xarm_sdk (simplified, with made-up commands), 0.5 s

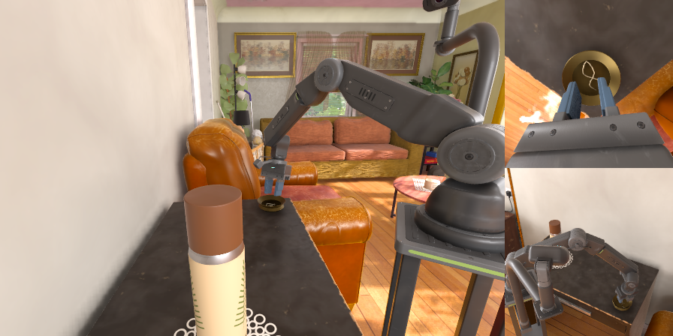R 474 -218 67, 2 28 -96, 100 -7 0, 30. Camera 119 504 385, 50 -82 -27, -85 -52 -1
arm.set_servo_cartesian([473.8, -217.5, 66.6, -179.9, -16.1, 85.8])
arm.set_gripper_position(273)

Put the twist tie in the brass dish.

arm.set_servo_cartesian([439.7, -224.2, 150.5, -180.2, -16.0, 86.3])
arm.set_gripper_position(849)
